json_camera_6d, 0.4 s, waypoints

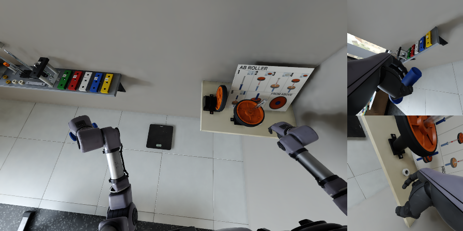R 596 121 795, 43 53 73, -22 -72 66, 33, tips 15 14 124, 23 79 125, 5 44 74, -11 40 67, -27 37 59. L -414 65 655, -44 39 81, 48 86 -15, 26, tips 16 -26 124, 22 -67 125, 5 -66 125, -12 -43 56, -28 -40 51. Base. Camera 879, 0 -37 -93
{"right": {"position": [0.596, 0.121, 0.795], "rotation": [-0.876, 0.443, 0.193, -0.221, -0.722, 0.655], "gripper": 0.033, "thumb": [0.015, 0.014, 0.124], "index": [0.023, 0.079, 0.125], "middle": [0.005, 0.044, 0.074], "ring": [-0.011, 0.040, 0.067], "little": [-0.027, 0.037, 0.059]}, "left": {"position": [-0.414, 0.065, 0.655], "rotation": [0.755, -0.324, 0.570, 0.483, 0.862, -0.151], "gripper": 0.026, "thumb": [0.016, -0.026, 0.124], "index": [0.022, -0.067, 0.125], "middle": [0.005, -0.066, 0.125], "ring": [-0.012, -0.043, 0.056], "little": [-0.028, -0.040, 0.051]}, "base": [0.000, 0.000, 0.000]}

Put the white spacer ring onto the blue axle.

{"right": {"position": [0.607, 0.092, 0.816], "rotation": [-0.993, 0.016, 0.116, 0.048, -0.848, 0.528], "gripper": 0.033, "thumb": [0.015, 0.013, 0.124], "index": [0.024, 0.080, 0.126], "middle": [0.005, 0.044, 0.074], "ring": [-0.011, 0.040, 0.067], "little": [-0.027, 0.037, 0.059]}, "left": {"position": [-0.414, 0.065, 0.655], "rotation": [0.755, -0.323, 0.570, 0.483, 0.862, -0.151], "gripper": 0.011, "thumb": [0.016, -0.046, 0.118], "index": [0.022, -0.058, 0.123], "middle": [0.005, -0.056, 0.120], "ring": [-0.012, -0.042, 0.056], "little": [-0.028, -0.040, 0.051]}, "base": [0.000, 0.000, 0.000]}
